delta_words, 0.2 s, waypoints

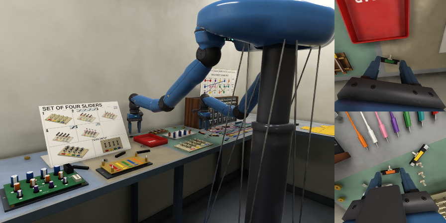R 286 360 1564, 0 100 0, 52 0 -86, 54. L -217 360 1412, 0 100 0, -90 0 -44, 54. Base. Camera 408, 0 15 99, 100 -2 0

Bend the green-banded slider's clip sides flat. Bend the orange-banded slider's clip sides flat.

R left 1 down 12 tipaway 0 L down 12 away 1 tipaway 0 B500500500
